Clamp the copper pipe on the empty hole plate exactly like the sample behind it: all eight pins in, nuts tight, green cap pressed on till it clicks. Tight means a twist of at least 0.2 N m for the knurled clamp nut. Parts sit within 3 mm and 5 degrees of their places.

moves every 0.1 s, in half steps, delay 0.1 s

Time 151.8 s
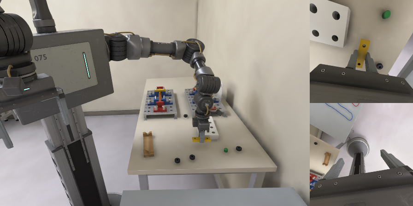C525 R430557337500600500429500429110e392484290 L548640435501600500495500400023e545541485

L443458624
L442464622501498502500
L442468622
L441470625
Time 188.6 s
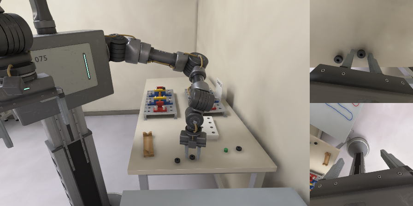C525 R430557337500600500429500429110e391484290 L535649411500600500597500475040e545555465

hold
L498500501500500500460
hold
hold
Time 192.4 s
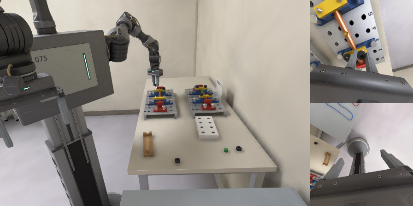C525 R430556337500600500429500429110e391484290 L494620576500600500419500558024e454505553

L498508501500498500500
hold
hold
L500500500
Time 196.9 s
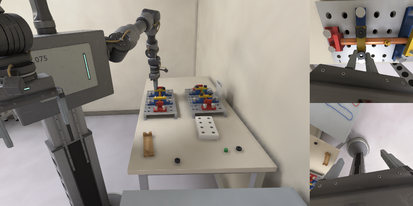C525 R430557337500600500429500429110e391484290 L493626577500600500474500404024e492501544

L500500500500584500514e498502501
L500500500500522500509
L500500500500458500500
L500498500500408500500
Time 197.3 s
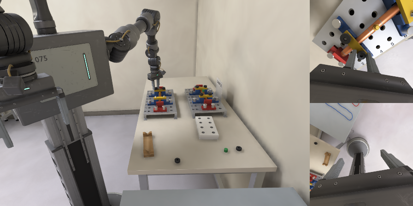C525 R430557337500600500429500429110e391484290 L493626577500600500420500440033e491501544

L500500500500386500500
L498500501500380500500e449496517
L498500501500378500500
L500498500500376500500
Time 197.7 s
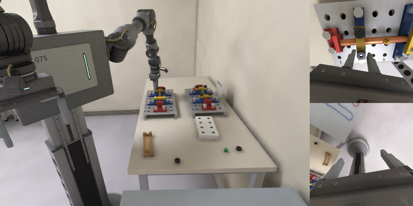C525 R430556337500600500429500429110e391484290 L493626577500600500469500405033e484500547

L500498500500376500500
L500500500500378500500
L500500500501378502500
L499500498501378502500
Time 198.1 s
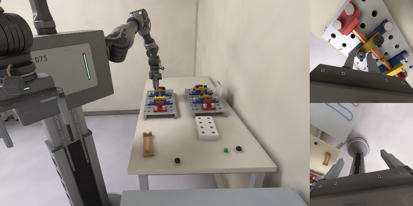C525 R430556337500600500429500429110e391484290 L493626577500600500562499422033e474501550

L499500498500378500500
L500500500500378500500
L500500500500378500500
L500500500500378500500
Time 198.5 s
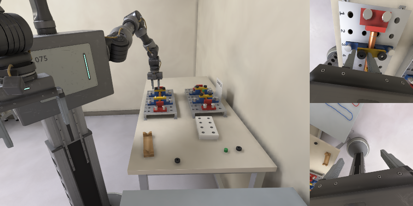C525 R430556337500600500429500429110e391484290 L493626577500600500600500497033e466504552

L502500499500378500500
L500500500500378500500e461532509
L500500500500376500500
L500500500500378500500
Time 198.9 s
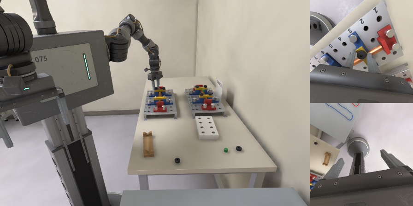C525 R430556337500600500429500429110e391484290 L493626577500600500567500574033e458509554

L500500500500378500500
L500500500500378500500
L499500498498380501500
L499500498498390501500
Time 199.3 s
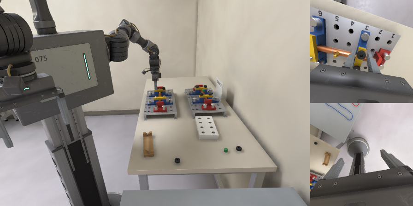C525 R430556337500600500429500429110e391484290 L493626577500600500497500600033e451516555

L500500500500406500500
L500500500500440500500
L500500500
hold
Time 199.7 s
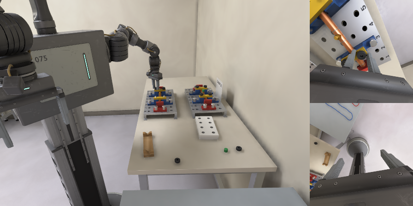C525 R430556337500600500429500429110e391484290 L493626577500600500429500571033e447522556

hold
hold
L500500500500540500467
L500500500500580500500
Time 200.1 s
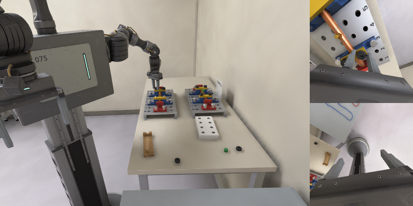C525 R430557337500600500429500429110e391484290 L493626577500600500428500570033e447522556

L500500500500608500500
L499500498500618500500
L500500500500626500500
L500500500500628500500
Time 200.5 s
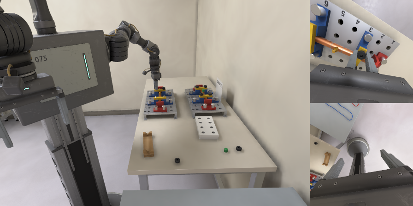C525 R430557337500600500429500429110e391484290 L493626577500600500488500599024e451516555

L500500500500628500500
L500500500500626500500
L500500500500626500500
L500500500500626500500
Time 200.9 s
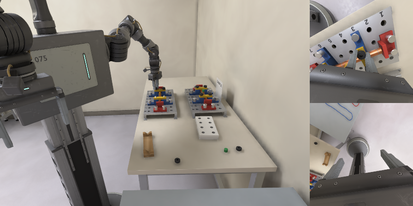C525 R430557337500600500429500429110e391484290 L493626577500600500571500571024e458509554

L500500500500626500500
L500500500500628500500
L500500500500628500500
L500500500500626500500e538484489
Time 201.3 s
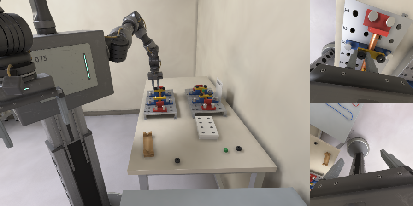C525 R430557337500600500429500429110e391484290 L493626577500600500599500489024e467504552

L500500500500624500500
L500500500500628500500
L500500500500628500500
L500500500500628500500
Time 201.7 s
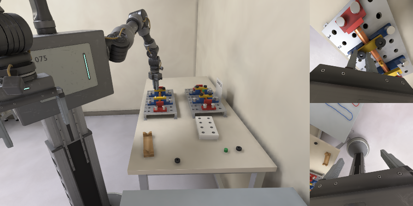C525 R430556337500600500429500429110e391484290 L493626577500600500554500416024e476501549

L500500500500626500500
L500500500500628500500
L500500500500626500500e541502485
L500500500500624500500
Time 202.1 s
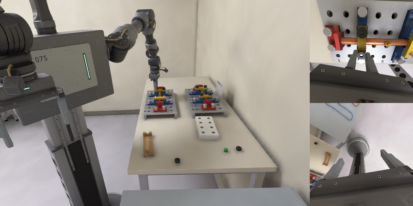C525 R430556337500600500429500429110e391484290 L493626577500600500468500405024e486500546

L499500498500612500500e531506489
L499500498500584500514e514504496
L499500498500520500510
L499500498500456500500
